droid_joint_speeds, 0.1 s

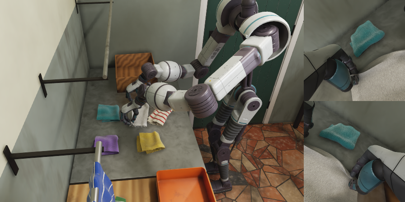R joints 24 12 -25 101 0 -82 33, 652 -97 824, -7 1 -100, 99 -12 -7, 9, tips 22 40 153, 30 68 154, 6 72 154. L joints 78 38 -103 96 35 -56 78, 685 111 827, -7 1 -100, -100 5 7, 2, tips 23 -50 150, 30 -72 153, 6 -73 153. Torso joints 566. Base. Camera 666 1351 1913, -7 -79 -60, -100 10 -1

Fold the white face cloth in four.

[0.00, 0.00, 0.00, 0.01, 0.01, -0.01, 0.00, 0.97, -0.009, 0.011, 0.000, 0.000, -0.019, -0.001, 0.000, -0.010, 0.001, 0.00, 0.00, 0.00, -0.01, 0.00, 0.00, 0.00, 1.00, 0.000, 0.000, 0.000, 0.001, 0.010, 0.003, 0.000, 0.000, 0.000, 0.000, 0.000, 0.000, 0.00]
